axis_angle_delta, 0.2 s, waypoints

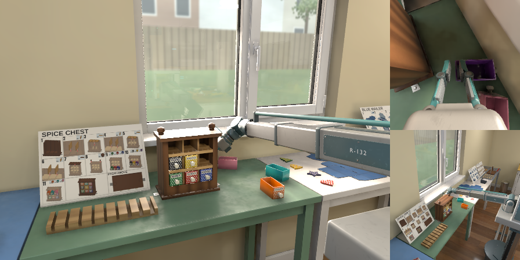R 924 193 881, 25 66 -71, 93 -36 0, 19. Base. Camera -250 652 1318, 92 -31 -23, -32 -95 0

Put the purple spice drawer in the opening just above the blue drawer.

position: 0.1 -0.1 -2.5
